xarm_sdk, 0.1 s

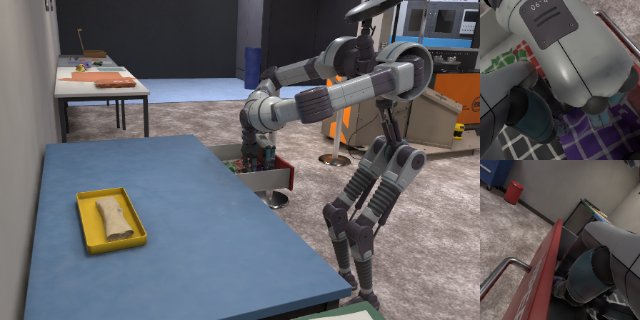R 481 -134 767, 3 33 -94, 1 94 33, 0, tips 19 44 153, 28 65 155, 4 62 155. L 563 -134 768, -1 46 -89, 0 89 46, 0, tips 22 -45 154, 29 -64 155, 6 -61 154. Base. Camera 1310 1504 1433, -36 -87 -33, -93 37 4
right.set_servo_cartesian([481.5, -133.9, 767.0, 160.4, 1.3, 179.2])
right.set_gripper_position(0)
right.move_thumb(18.9, 44.2, 153.4)
right.move_index(27.7, 64.9, 154.8)
right.move_middle(4.4, 62.5, 155.5)
left.set_servo_cartesian([563.0, -133.5, 767.9, 152.4, -0.4, -179.8])
left.set_gripper_position(0)
left.move_thumb(21.6, -45.3, 153.7)
left.move_index(28.6, -63.8, 155.1)
left.move_middle(5.6, -60.9, 153.6)
base.move(0.0, 0.0, 0.0)

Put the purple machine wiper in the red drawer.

right.set_servo_cartesian([481.2, -142.4, 763.0, 160.5, 1.3, 179.2])
right.move_thumb(25.1, 77.8, 139.8)
right.move_index(28.9, 42.6, 144.8)
right.move_middle(6.4, 49.8, 149.0)
left.set_servo_cartesian([563.6, -141.3, 763.9, 152.4, -0.3, -179.9])
left.move_thumb(25.2, -79.5, 139.0)
left.move_index(28.7, -39.9, 144.0)
left.move_middle(6.6, -52.6, 149.1)
base.move(-0.1, 0.0, 0.0)
